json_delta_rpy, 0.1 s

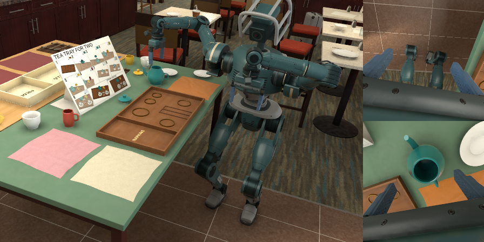R 111 -558 147, 0 1 -100, -100 -3 0, 110. L 408 84 189, 0 0 -100, 0 -100 0, 110. Base. Camera 1682 444 810, -77 -40 -49, -49 87 8

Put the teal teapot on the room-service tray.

{"right": {"position": {"x": -0.8, "y": -0.7, "z": -4.6}, "rotation": {"roll": 0.0, "pitch": 0.1, "yaw": -0.7}}}
